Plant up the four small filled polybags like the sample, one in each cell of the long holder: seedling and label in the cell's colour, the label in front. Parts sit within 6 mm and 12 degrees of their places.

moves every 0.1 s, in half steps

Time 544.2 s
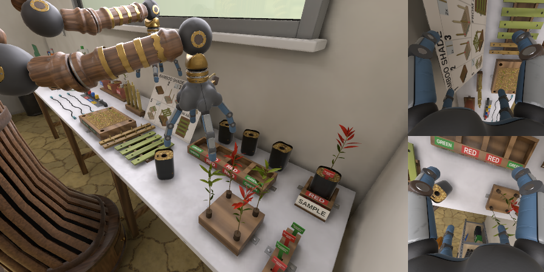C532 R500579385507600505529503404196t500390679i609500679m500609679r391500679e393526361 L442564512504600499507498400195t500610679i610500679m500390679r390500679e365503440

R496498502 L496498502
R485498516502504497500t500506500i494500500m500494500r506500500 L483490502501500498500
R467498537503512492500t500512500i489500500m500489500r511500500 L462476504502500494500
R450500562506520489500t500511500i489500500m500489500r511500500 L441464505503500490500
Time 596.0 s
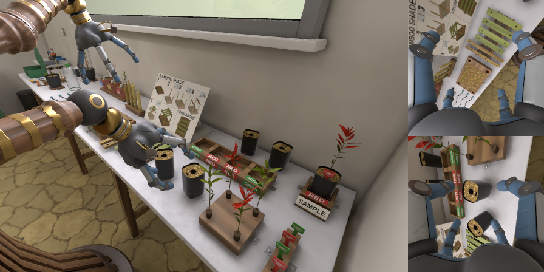C532 R476598373557578526418554518131t500425678i575500678m500575678r424500679e401527257 L404548461524595522550508414195t500610679i610500679m500390679r390500679e382514347

R511496508513528515500
R511500508513526515500
R508504506512524511500
R506508505508518509500
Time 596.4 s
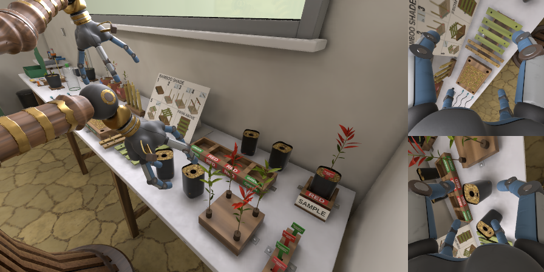C532 R479599374554581523419543539131t500425678i575500678m500575678r424500679e399530263 L404548461524595522550508414195t500610679i610500679m500390679r390500679e382514347

R506510505505510506500
hold
R500500500
hold
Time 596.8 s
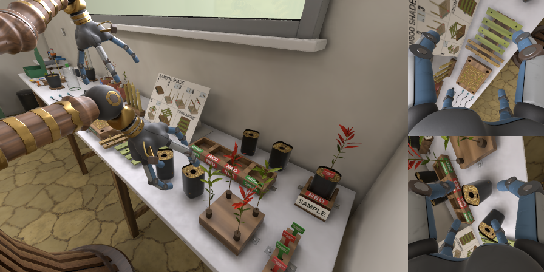C532 R480600375553582523419541542131t500425678i575500678m500575678r424500679e399530265 L404548461524595522550508414195t500610679i610500679m500390679r390500679e382514347

hold
hold
hold
R511520506t500507500i494500500m500494500r506500500
R524542511t500512500i488500500m500488500r511500500
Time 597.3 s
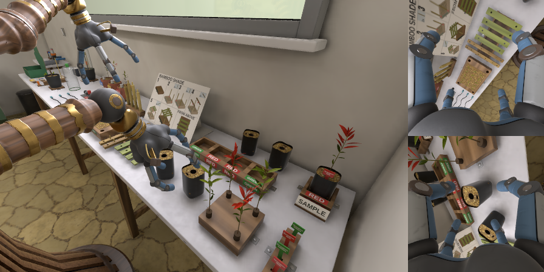C532 R482604375553582523419541542125t500429678i572500678m500573678r427500679e399531266 L404548461524594522550508414195t500610679i610500679m500390679r390500679e382514347

R532554514t500512500i488500500m500487500r512500500
R533554515t500512500i488500500m500488500r512500500
R532550514t500511500i488500500m500488500r512500500
R526542512t500511500i488500500m500489500r512500500
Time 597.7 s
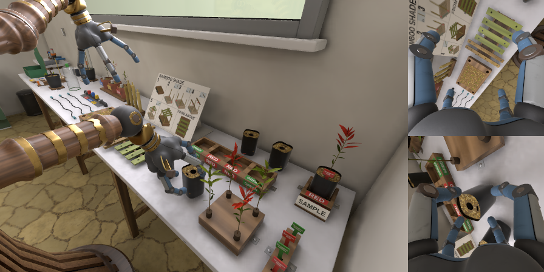C532 R489616379553582522419541542094t500444679i557500679m500557678r442500679e403534273 L404548461524595522550508414195t500610679i610500679m500390679r390500679e382514347

R520532507t500511500i488500500m500489500r512500500
R511524506t500499500i489500500m500489500r500499500
R505512504i497500500m500489500
R502504501t500504499i497501499m501498499r507500498
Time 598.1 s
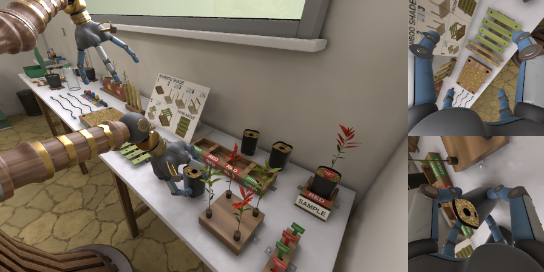C532 R492620380553582522419541542083t500443679i549499679m499546679r442500679e404535277 L404548461524594522550508414195t500610679i610500679m500390679r390500679e382514347

Rt500513497i493501497m501497498r516500496
Rt500519496i486500496m501492497r521500495
Ri485499495m500488496r520498495
Ri485498495r519496495
Rm500488496r518495495
